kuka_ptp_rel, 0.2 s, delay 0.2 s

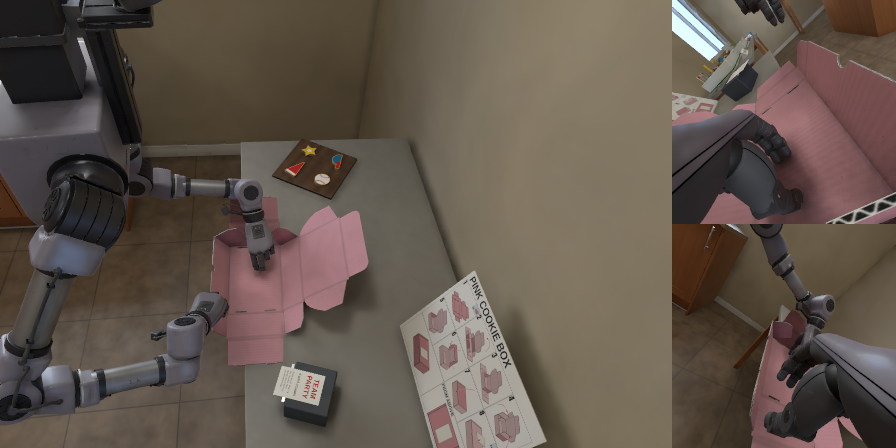R joints -42 28 115 -106 52 92, 190 -161 121, 13 17 -98, 30 93 20, 41, tips 16 19 125, 23 75 126, 5 75 126, -11 40 66, -27 38 60. L joints -6 1 82 -139 75 78, 342 75 18, 10 -2 -100, -1 100 -2, 41, tips 15 -19 124, 23 -74 125, 5 -75 126, -11 -40 66, -27 -38 59. Torso joints 579. Base. Camera 266 -819 1252, 22 61 -76, 97 -24 8

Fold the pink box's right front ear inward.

R: PTP_REL {A1 0.54, A2 -2.93, A3 -7.59, A4 12.11, A5 2.92, A6 -13.10}
L: GRIP(45.2)
L: SET_thumb({thumb_x 0.1, thumb_y 1.1, thumb_z 0.0})
